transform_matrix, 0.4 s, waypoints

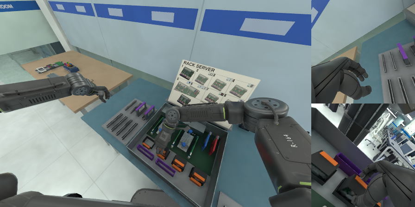R 347 -17 79, 1 0 -100, -86 51 -1, 44, tips 12 10 104, 20 67 105, 6 67 105, -8 33 56, -18 33 50. L 545 331 216, 0 0 -100, -100 0 0, 18, tips 13 -24 104, 20 -54 105, 6 -55 105, -8 -34 56, -18 -33 50. Base. Camera 134 8 634, 69 6 -72, 8 -100 0
right matrix: -0.508 -0.861 0.007 0.347 -0.861 0.508 -0.002 -0.017 -0.001 -0.007 -1.000 0.079; gripper: 0.044; thumb: 0.012 0.010 0.104; index: 0.020 0.067 0.105; middle: 0.006 0.067 0.105; ring: -0.008 0.033 0.056; little: -0.018 0.033 0.050
left matrix: 0.000 -1.000 0.001 0.545 -1.000 0.000 -0.002 0.331 0.002 -0.001 -1.000 0.216; gripper: 0.018; thumb: 0.013 -0.024 0.104; index: 0.020 -0.054 0.105; middle: 0.006 -0.055 0.105; ring: -0.008 -0.034 0.056; little: -0.018 -0.033 0.050
base: 0.000 0.000 0.000

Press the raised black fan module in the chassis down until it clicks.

right matrix: -0.503 -0.864 -0.002 0.348 -0.864 0.503 0.000 -0.018 0.001 0.002 -1.000 0.084; gripper: 0.043; thumb: 0.013 0.012 0.104; index: 0.020 0.066 0.105; middle: 0.006 0.066 0.105; ring: -0.009 0.033 0.055
left matrix: 0.000 -1.000 0.001 0.545 -1.000 0.000 -0.002 0.331 0.002 -0.001 -1.000 0.215; thumb: 0.013 -0.025 0.104; index: 0.020 -0.055 0.106; ring: -0.009 -0.033 0.056
